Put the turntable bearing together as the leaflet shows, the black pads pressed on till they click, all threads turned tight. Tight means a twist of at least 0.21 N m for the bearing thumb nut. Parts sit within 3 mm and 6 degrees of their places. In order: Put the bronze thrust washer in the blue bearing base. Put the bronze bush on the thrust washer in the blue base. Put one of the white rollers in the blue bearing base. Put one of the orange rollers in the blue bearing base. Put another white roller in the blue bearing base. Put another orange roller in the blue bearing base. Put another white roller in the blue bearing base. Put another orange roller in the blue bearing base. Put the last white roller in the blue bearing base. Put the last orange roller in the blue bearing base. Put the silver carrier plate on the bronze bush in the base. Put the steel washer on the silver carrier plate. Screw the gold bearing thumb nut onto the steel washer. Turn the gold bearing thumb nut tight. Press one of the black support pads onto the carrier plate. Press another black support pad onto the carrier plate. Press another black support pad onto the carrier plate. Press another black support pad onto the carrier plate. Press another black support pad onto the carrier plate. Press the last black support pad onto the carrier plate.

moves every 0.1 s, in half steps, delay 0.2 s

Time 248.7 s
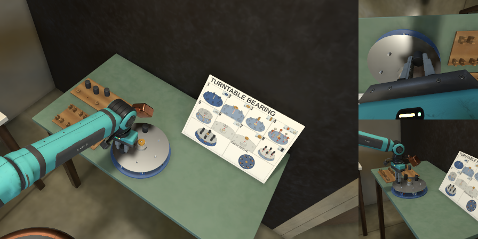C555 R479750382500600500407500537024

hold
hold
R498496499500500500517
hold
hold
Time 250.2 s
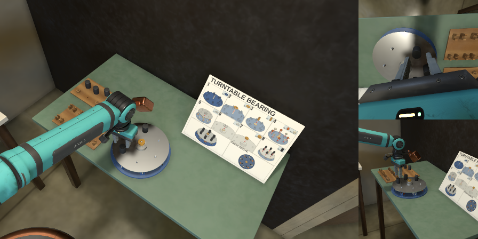C555 R478741384500600500408500538041

R454492632500526500500
R451502636499528502500
R451504636499528502500
R451506636502528501500
R451504636502528501500
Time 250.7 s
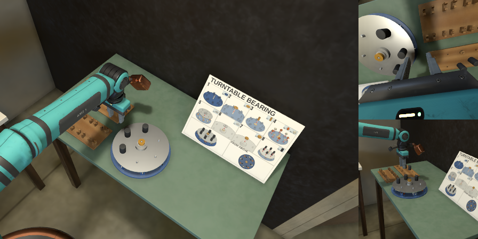C555 R469736412500600499416500555041

R451504636502528501500
R452504636502528501500
R453508634502526501500
R455514627502524501500
R462534602502516501500
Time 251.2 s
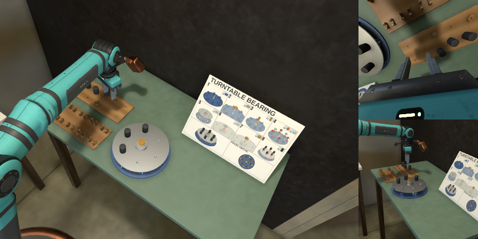C555 R458738443500600500430500572041

R474552569500510500500
R486552535
R496540513
R499520502502500501500
hold
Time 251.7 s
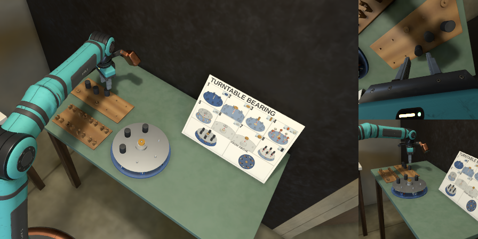C555 R451747462500600499438501578041

hold
hold
hold
hold
R501498496
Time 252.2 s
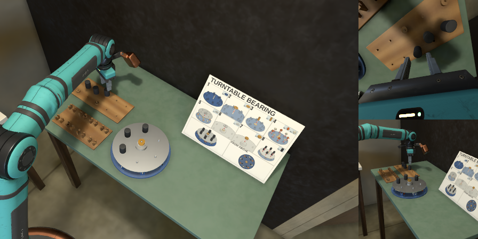C555 R451749462500600500438500578041

hold
hold
R501496496
hold
hold
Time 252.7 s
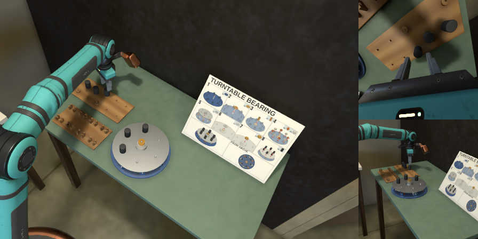C555 R451749462500600500438500578041

hold
hold
hold
R501502498
R499510498
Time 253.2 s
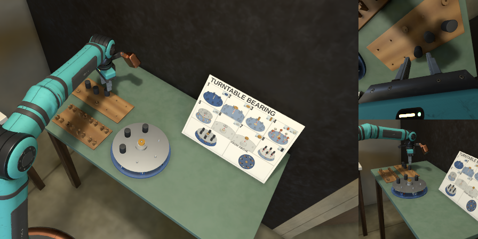C555 R451749462500600500438500578041

R499524498
R499532498
R501536498
R501532498
R499524496
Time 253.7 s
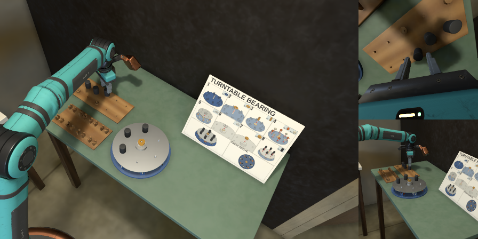C555 R451754462500600500438500578041

R501516496
R501506498
hold
hold
R499496498500500500460
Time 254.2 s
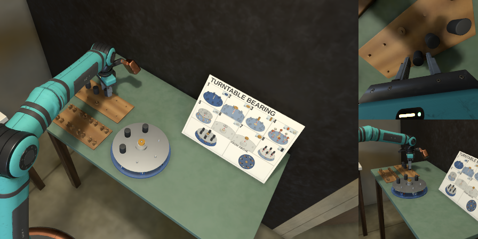C555 R451759462500600500438500578041

hold
hold
R501498496
hold
hold
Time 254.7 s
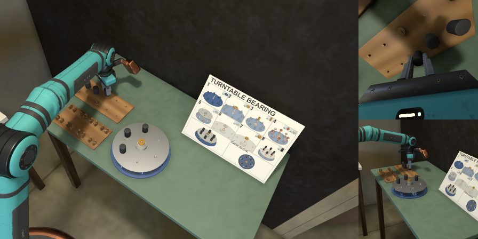C555 R451759462500600500438500578024

R501484498
R501466498
R501432498
R502404492
R513386468
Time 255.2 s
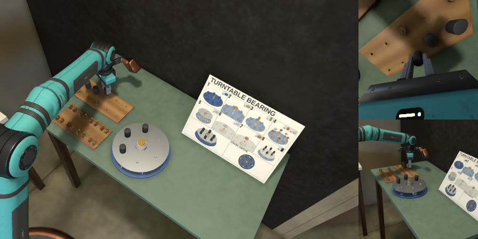C555 R451756462500600500438500578024

R528388437
R547420401500498500500
R559456373
R566486359
R567496355
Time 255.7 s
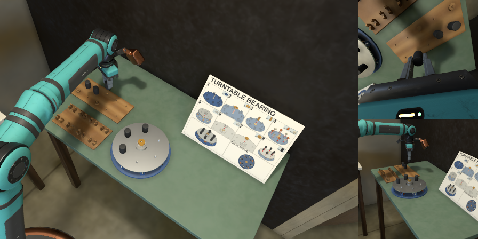C555 R457735450500600500437500578024

R567498353500498500500
R567498353
R567498353
R567498353
R569498355498498499500
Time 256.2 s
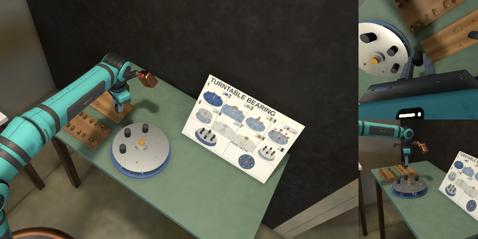C555 R472734417499600501437499577024

R569498355
R569500355
R566506359499498498500
R553528382
R540550412
